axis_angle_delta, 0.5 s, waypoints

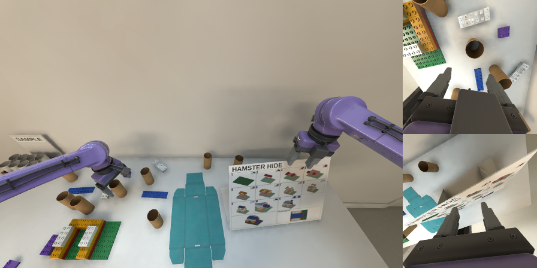R 420 -358 308, 0 0 -100, -26 -97 0, 51. L 442 344 147, 0 0 -100, 90 -43 0, 83. Base. Camera 134 -3 717, 73 -2 -68, -3 -100 0

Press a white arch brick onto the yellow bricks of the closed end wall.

right position: 0.1 0.2 0.0; gripper: 5.2
left position: -0.1 0.1 0.0; gripper: 8.4
base: 0.0 0.0 -1.5
